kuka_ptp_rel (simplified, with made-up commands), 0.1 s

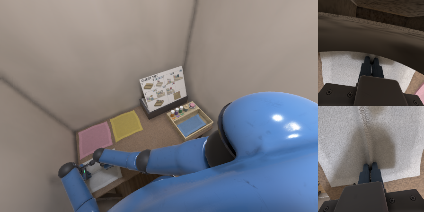R joints -48 32 41 0 -73 -41, 422 172 16, 0 1 -100, 100 -1 0, 7. L joints 19 3 84 0 -87 71, 427 335 16, 0 0 -100, 100 0 0, 7. Torso joints 810. Base. Camera 95 -38 911, 55 -31 -77, -49 -87 0

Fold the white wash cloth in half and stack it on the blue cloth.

R: PTP_REL {A1 0.02, A2 -1.08, A3 3.25, A4 -0.02, A5 -2.11, A6 0.00}
R: GRIP(8.1)
L: PTP_REL {A1 -0.03, A2 -0.45, A3 1.73, A4 -0.01, A5 -1.22, A6 0.03}
L: GRIP(8.0)
